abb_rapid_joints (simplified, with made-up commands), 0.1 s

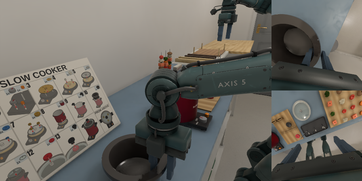R joints 111 27 -87 99 -69 99 -106, 415 -73 286, 0 0 -100, 0 -100 0, 110. L joints 88 102 -100 72 94 -78 -107, 250 702 69, 0 0 -100, -97 -24 0, 30. Torso joints 414. Base. Camera 73 949 399, 66 -64 -38, -71 -70 -4
T_ROB_R: MoveAbsJ [111.0,27.0,-87.5,99.0,-69.4,98.7,-105.9], v10, fine, tool0;
T_ROB_R: g_MoveTo 110.0;
T_ROB_L: MoveAbsJ [88.0,101.6,-100.5,71.7,94.4,-78.4,-106.8], v10, fine, tool0;
T_ROB_L: g_MoveTo 29.9;
Set_torso [413.6];
Set_base [0.0,0.0,0.0];

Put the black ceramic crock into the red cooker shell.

T_ROB_L: MoveAbsJ [88.0,101.6,-100.4,71.7,94.3,-78.5,-106.7], v10, fine, tool0;
T_ROB_L: g_MoveTo 0.0;
Set_base [-0.2,0.1,0.0];
